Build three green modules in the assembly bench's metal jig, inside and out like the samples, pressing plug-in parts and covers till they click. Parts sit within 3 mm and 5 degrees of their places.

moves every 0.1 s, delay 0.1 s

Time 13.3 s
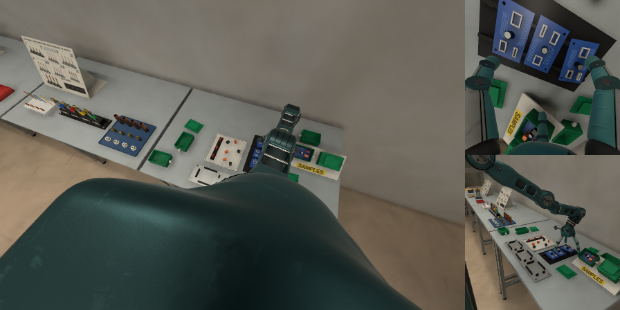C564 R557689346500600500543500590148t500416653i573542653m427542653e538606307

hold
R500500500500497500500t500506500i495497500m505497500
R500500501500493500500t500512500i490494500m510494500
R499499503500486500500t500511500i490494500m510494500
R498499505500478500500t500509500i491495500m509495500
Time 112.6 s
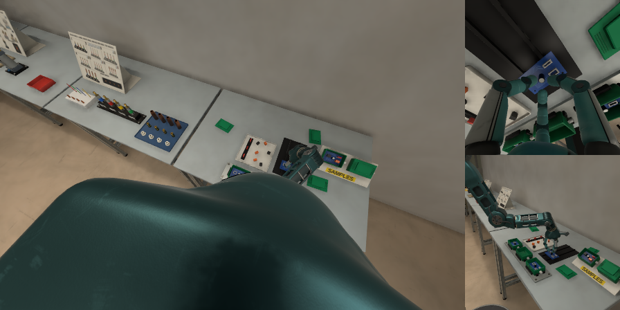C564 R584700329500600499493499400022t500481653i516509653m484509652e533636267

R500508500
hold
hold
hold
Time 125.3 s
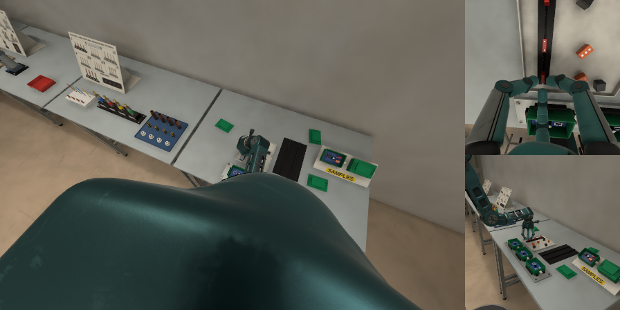C564 R518703346495600502561505421016t500483653i514508652m486508653e514640268

hold
R500501500
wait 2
Rt500503500i498499500m503498500
Rt500506500i496498500m505497500
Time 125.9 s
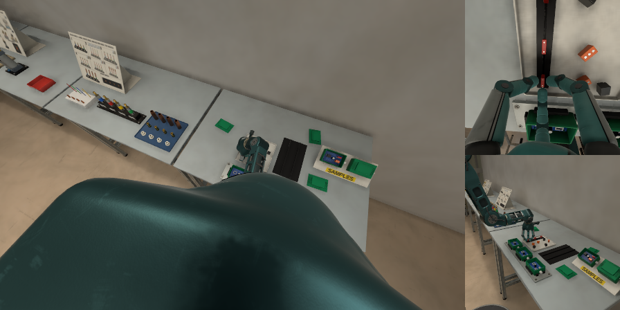C564 R518705346495600502561505421016t500483653i514508652m486508653e514640268

Ri496498500
Rt500506500i496497500m505497500
Rt500506500i495497500m505497500
Rt500502499i497499499m503498498
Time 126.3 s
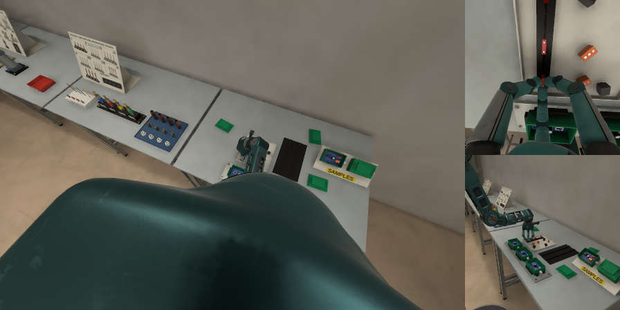C564 R518705346495600502561505421006t500489653i511506653m490506653e514640268

Rt500505497i493496496m507496495
Rt500505496i493496495
hold
Rm505497497
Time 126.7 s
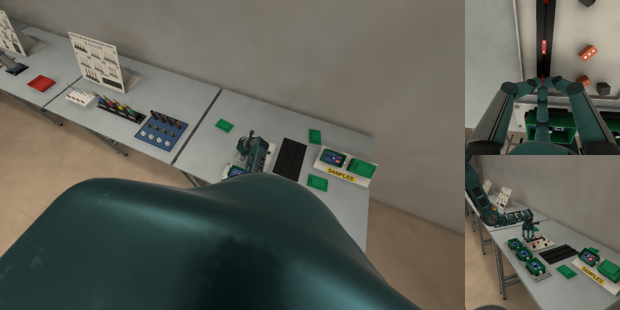C564 R518705346495600502561505421004t500490653i510506653m492505652e514640268

hold
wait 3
R500499500i494496496
R500498500
R500496500
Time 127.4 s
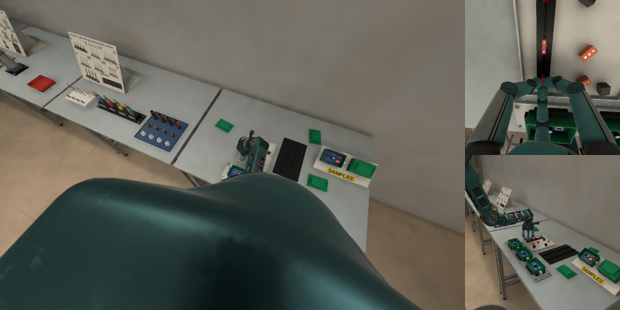C564 R518705346495600502561505421004t500490652i510506652m492504652e514640268

R500491500
R500487500
R500487500
R500490499
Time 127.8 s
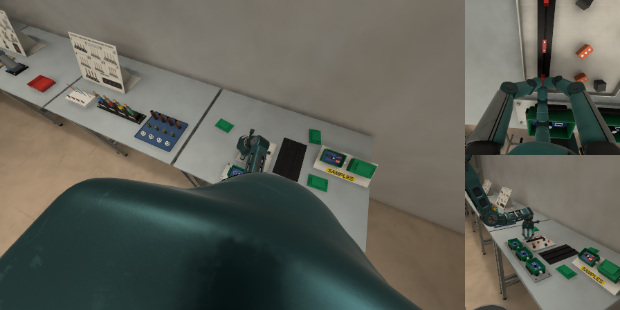C564 R518702346495600502561505421004t500490652i510506652m492504652e514640267

hold
hold
hold
R505498496500503500500
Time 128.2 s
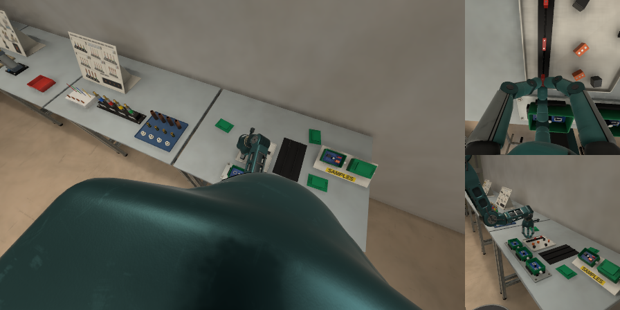C564 R518699346495600502561505421004t500490652i510506652m492504652e514640267

R512496490500508500500
R524493479501516500500t500506497i494495497
R535489470501522501500i494495497
R542488463501527501500i494495496
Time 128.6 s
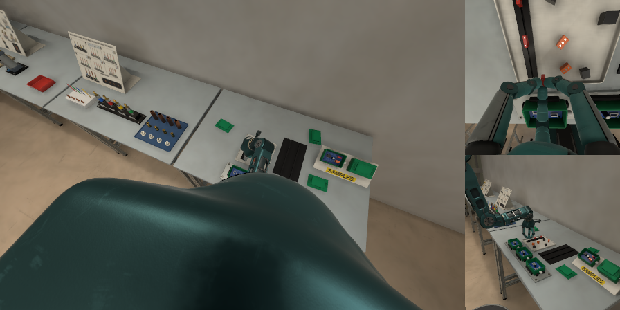C564 R525697340495600504547506412004t500490652i510506652m492504652e514641262

R545488460501529501500i494495496
R546490459501531500500i494495496
R546492460501531500500i494495496
R546496460501530499500i494495496
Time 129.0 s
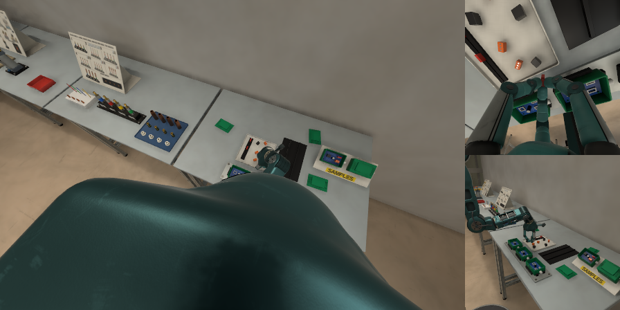C564 R544692324496600508507508401004t500490652i510506652m492504652e510644249

R547499460501530499500i494495497
R547500460501531499500i494495497m504497498
R547500459501531499500i494495497
R546500459501531499500i494494496
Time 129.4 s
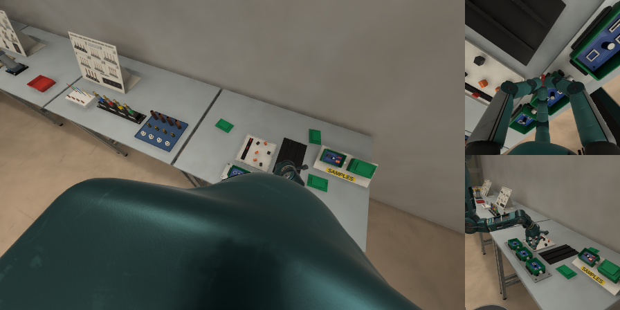C564 R563692307500599512464511407004t500490652i510506652m492504652e506644243

R546501460500530499500i494494496
R543503463500528499500i494494496
R539506467500525498500i494494496
R528512477500518498500i494494496
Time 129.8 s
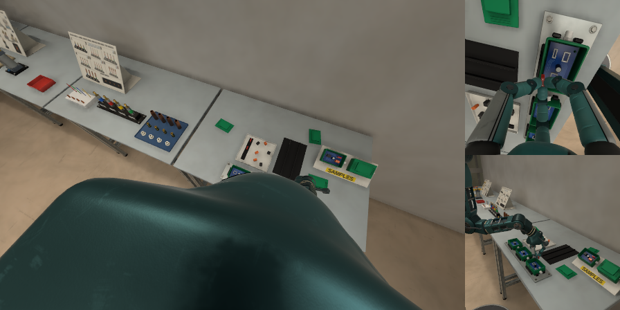C564 R581692291505599512429512430004t500490652i510506652m492505652e506644243

R516517487500511499500i494494496
R507516495i494494496
R502511498i494494496
R500505500499500499500i494494496
